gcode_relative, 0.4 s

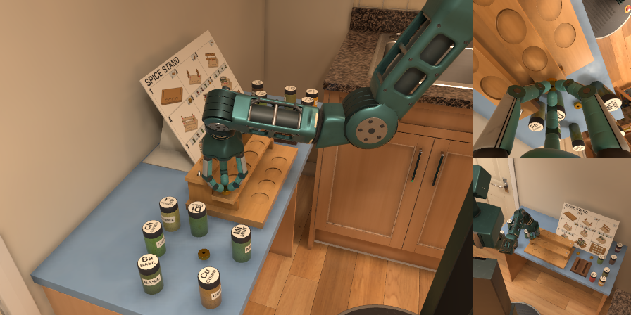R 501 -108 95, -1 -1 -100, -12 99 -1, 10, tips 0 -12 152, 12 7 153, -12 7 153. Base. Camera 446 626 680, 3 -82 -57, -100 -2 -3

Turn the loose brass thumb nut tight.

G91 G1 X0.0 Y0.0 Z0.0 A0.0 B0.0 C0.0 S2.6
M100 (index) -5.2 -3.0 -2.0
M100 (middle) 1.0 -1.1 -1.9
